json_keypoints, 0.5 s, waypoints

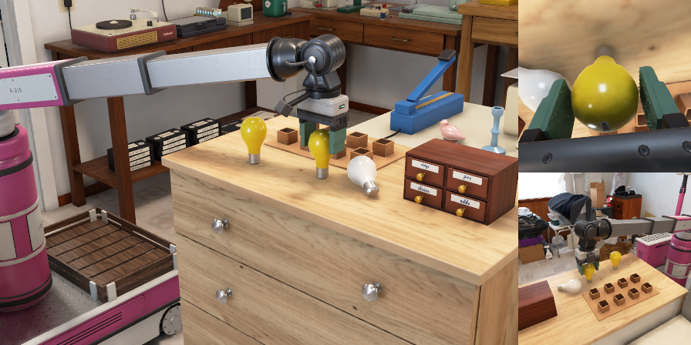R 186 -1042 79, 0 0 -100, 0 100 0, 64. Camera -872 -1907 574, 66 65 -38, 70 -72 -3
{"arm": {"points": [185.8, -1042.3, 198.6, 186.2, -1084.4, 78.6, 186.2, -1000.0, 78.7]}}

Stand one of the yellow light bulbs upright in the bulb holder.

{"arm": {"points": [185.7, -1042.6, 185.2, 186.3, -1079.6, 65.1, 186.3, -1005.0, 65.3]}}
